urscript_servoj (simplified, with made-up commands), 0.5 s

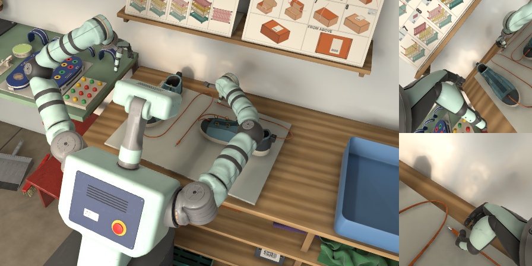R joints 125 42 -90 59 100 -61 74, 802 -52 31, 1 24 -97, 100 -3 0, 6, tips 14 26 90, 15 53 91, 5 36 63. L joints 141 85 -54 108 150 -138 109, 512 230 302, 0 0 -100, -100 0 0, 81, tips 13 10 103, 18 -89 104, 3 -90 105. Torso joints 28. Base. Camera -466 -483 1123, 66 27 -70, 42 -90 5
right: servoj([2.1734, 0.7264, -1.5711, 1.0265, 1.7485, -1.0607, 1.2899])
right: rq_move(237)
right: set_thumb([0.014, 0.026, 0.090])
right: set_index([0.015, 0.053, 0.091])
right: set_middle([0.005, 0.036, 0.063])
left: servoj([2.4672, 1.4812, -0.9504, 1.8915, 2.6157, -2.4082, 1.9104])
left: rq_move(0)
left: set_thumb([0.013, 0.010, 0.103])
left: set_index([0.018, -0.089, 0.104])
left: set_middle([0.003, -0.090, 0.105])
set_torso([0.028])
set_base([0.000, 0.000, 0.0000])

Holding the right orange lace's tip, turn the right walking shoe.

right: servoj([2.1521, 0.7179, -1.6099, 1.0446, 1.7190, -1.0022, 1.3026])
right: rq_move(238)
right: set_index([0.015, 0.052, 0.092])
left: servoj([2.4636, 1.4817, -0.9492, 1.8931, 2.6133, -2.4057, 1.9090])
set_base([0.000, 0.000, 0.0001])
